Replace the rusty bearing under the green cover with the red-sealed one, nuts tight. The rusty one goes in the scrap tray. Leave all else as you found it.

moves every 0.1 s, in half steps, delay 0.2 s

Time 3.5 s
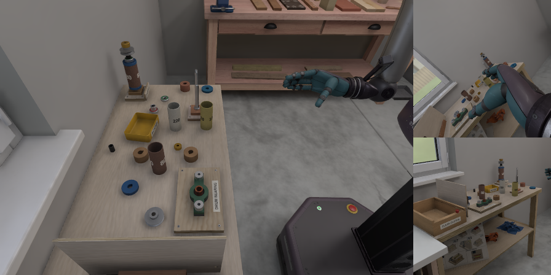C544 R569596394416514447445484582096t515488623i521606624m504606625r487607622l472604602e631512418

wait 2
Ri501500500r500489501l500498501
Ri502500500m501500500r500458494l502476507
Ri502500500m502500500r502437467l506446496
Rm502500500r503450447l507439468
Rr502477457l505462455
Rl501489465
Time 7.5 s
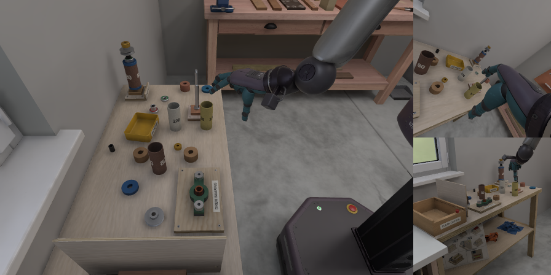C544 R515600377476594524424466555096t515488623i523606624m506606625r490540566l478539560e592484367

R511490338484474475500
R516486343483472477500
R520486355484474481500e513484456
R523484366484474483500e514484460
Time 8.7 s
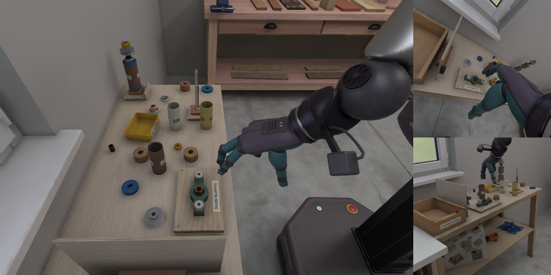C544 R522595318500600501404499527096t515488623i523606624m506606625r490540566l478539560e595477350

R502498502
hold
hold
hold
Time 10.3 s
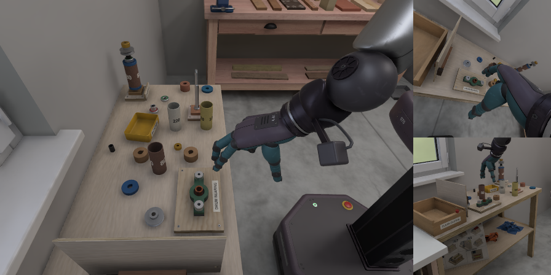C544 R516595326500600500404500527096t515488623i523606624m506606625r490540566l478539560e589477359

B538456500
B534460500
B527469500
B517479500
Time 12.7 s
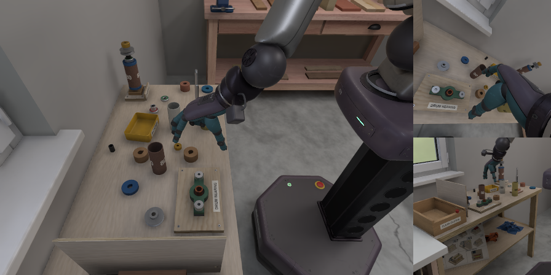C544 R496605351500600500404500526096t515488623i523606624m506606625r490540566l478539560e561482382

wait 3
R502512500500508500500t500511501i500485501m500488500
R502526498500518500500
R501544496500528500500t500514501i501487500m500488500
R501556494500536502500t500512500i501489500m500488500
R501562494500542502500t500512500i500488500m500488500
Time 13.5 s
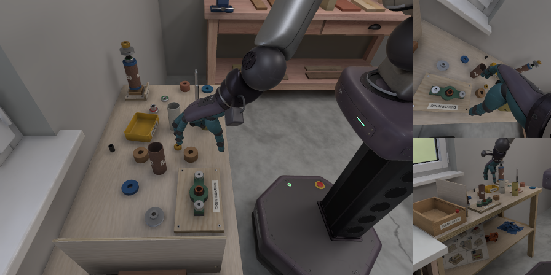C544 R496607350500600500405500531080t515498624i523591625m506596625r490540566l478539560e558484381

R500566492500546502500t500512500i500488500m500488500
R500566492500546500500t500511500i500490500m500488500
R501568494500546500500t500510500i500495500m500495500
R503568495500544500500t500502500i500497500m500495500
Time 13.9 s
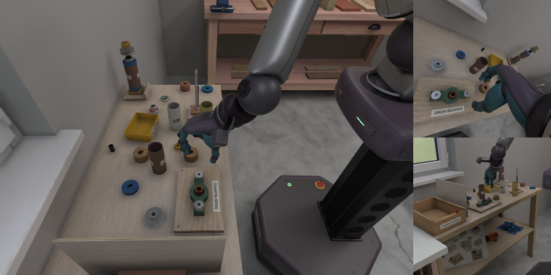C544 R496617349500600500415500552052t515512625i524578625m506581625r490540566l478539560e548493376

R502564498500540500500t500503500m500497500
R502554498500528500500t500503499i500497499m500497499l501500499
R502542500t501515497i499492498m500493498r500500497l501500497
R502526500t500504500i500498500m500497500r500500499l500500499
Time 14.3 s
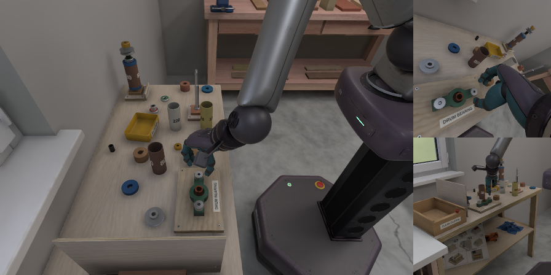C544 R496628348500600500429500570040t515519625i524573625m506574625r490540566l478539560e540502371

R502514502t501511498i499496500m500494499r500500498l500500498
Rt499493501i500505501m500503501r500500502l500500501
hold
hold
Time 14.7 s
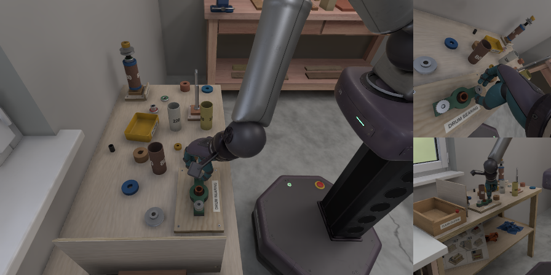C544 R496632348500600500432500574024t516529623i523568625m506569624r490540564l478539558e539505370

hold
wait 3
R500502502t500505500i500496500m500495500
R500506502
R500508502i500496500m500495500
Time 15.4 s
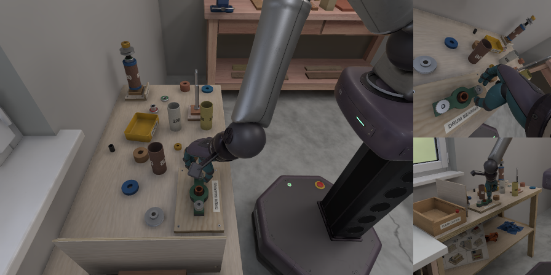C544 R496633348500600500432500573037t515521624i523573625m506573625r490540566l479539559e539505370

R500508500t500503500i500496500m500495500
Rt500503500i500496500m500495500
Ri500495500m500495500
Rt500503500i500495500m500495500
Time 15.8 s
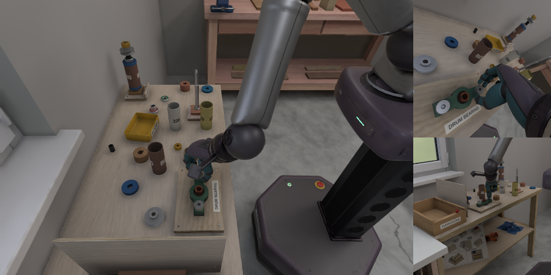C544 R496634348500600500432500573025t515526624i523567625m506566625r490540566l479539559e538507369

Rt500503500i500495500m501500500
Rt500504500i500495500
Rt501507498i500496499m500495498r500500499
Rt502522493i498489496m499486495r500500497l500500498
Rt503529488i497485494m499483493l501500497
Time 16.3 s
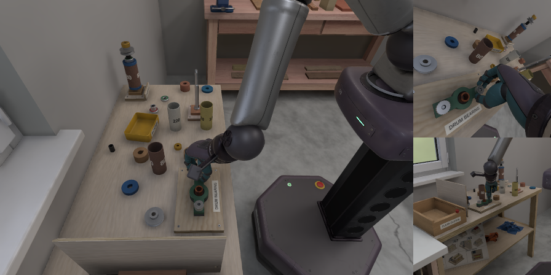C544 R495634348500600500432500573018t515530624i524562626m507563625r490540566l479539559e538507369

Rr500500497
R502498502500496500500t503529488i498485494m499483492r500500497l501501497
R502498502500478500500r500500497
R502498502500454500500r500500497l500500498
R500498502500420502500r500500497l500500498e513478534
